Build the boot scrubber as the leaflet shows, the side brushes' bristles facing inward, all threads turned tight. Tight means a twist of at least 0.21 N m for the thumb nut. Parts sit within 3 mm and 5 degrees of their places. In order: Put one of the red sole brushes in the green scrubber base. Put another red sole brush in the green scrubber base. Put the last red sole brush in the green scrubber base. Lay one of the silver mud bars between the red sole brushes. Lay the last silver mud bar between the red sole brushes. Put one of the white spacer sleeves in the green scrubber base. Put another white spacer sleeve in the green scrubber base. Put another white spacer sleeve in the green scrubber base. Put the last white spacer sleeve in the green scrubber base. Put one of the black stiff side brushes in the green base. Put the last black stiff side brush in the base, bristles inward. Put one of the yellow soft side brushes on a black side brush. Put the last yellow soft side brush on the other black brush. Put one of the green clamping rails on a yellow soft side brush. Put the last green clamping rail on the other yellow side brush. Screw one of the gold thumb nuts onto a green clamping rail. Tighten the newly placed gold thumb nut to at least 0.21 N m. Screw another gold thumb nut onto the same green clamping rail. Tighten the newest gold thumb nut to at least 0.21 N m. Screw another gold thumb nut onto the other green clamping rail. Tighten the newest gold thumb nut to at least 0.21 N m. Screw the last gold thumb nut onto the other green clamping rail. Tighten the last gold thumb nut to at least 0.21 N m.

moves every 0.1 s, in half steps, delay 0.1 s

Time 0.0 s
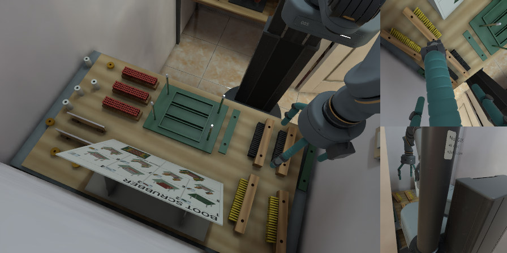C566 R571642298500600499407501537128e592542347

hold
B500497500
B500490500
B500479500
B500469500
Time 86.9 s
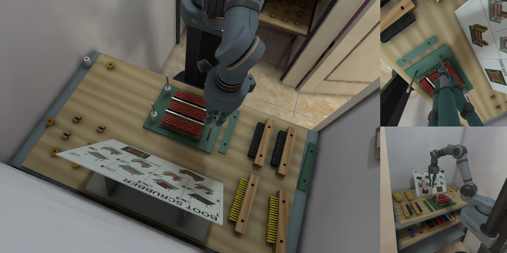C566 R525660327499600499479499402019e528572384

R500516500
R499518502
R498516503
R498512503
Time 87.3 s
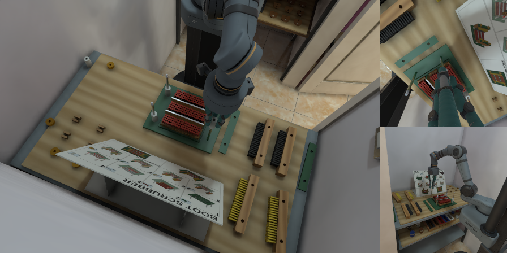C566 R525664327500600499479499402019e528573383

R498508503
R500506500
R502504497
R503502495
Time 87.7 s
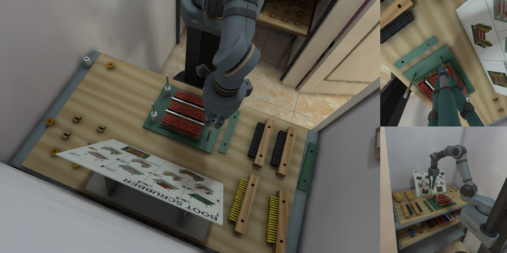C566 R525665326500600500479500402019e528573382

R504502493
R501504498
R500506500
R499504502
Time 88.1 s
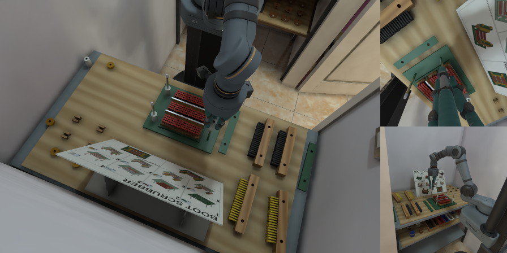C566 R525666326499600500479499402019e528574382

hold
hold
R500514500
R500532500
R500548500
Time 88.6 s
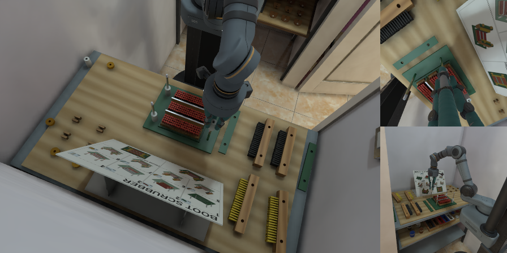C566 R525668326499600500479500402019e528574381

R501558498
R502562501
R500562500
R500562500
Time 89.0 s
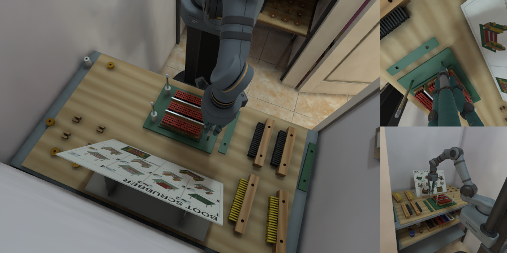C566 R525683326499600500479500402019e528578376

R501558498
R500544500
R500526500
R500512500
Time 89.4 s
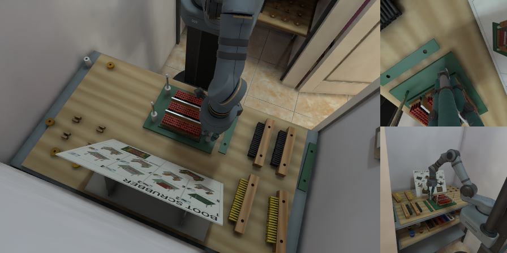C566 R525693326499600500479499402019e528582371

R500502500500498500511e507502500
R500500500
R502500501500500500500
hold
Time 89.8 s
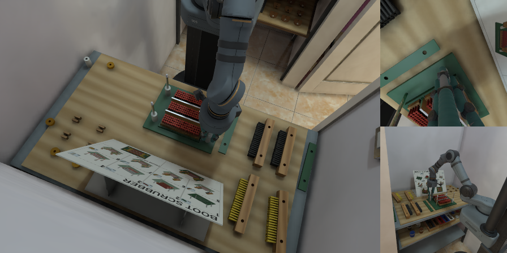C566 R525693326500600500480499402027e529582371

hold
hold
R500486500
R500470500
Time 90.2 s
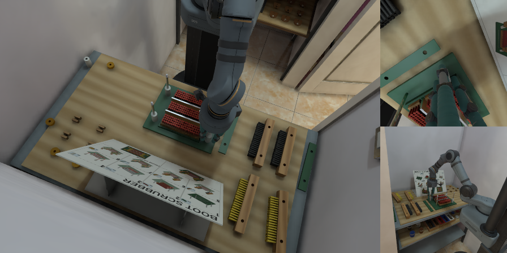C566 R525692326500600500479499402030e529581372

R498448499
R498428499
R497410501500502500500
R491398503502504501500
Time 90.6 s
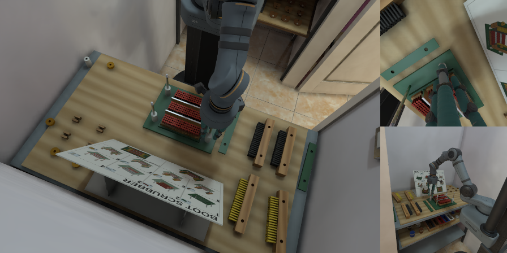C566 R525677326500600499479499402030e529576379

R476396508502508501500
R460404515502514501507
R437422524502522501500
R418444531501528503500
